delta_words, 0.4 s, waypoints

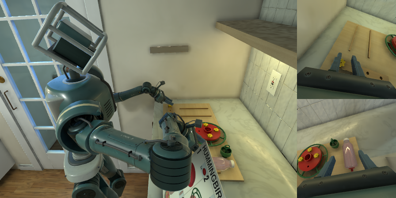R 208 552 515, 73 68 -5, -7 1 -100, 72. L 122 620 1010, 78 62 6, 9 -1 -100, 31. Base. Camera 687, -3 50 87, 100 6 0

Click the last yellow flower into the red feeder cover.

R right 0 L left 6 down 23 away 10 ccw 2 B500500500
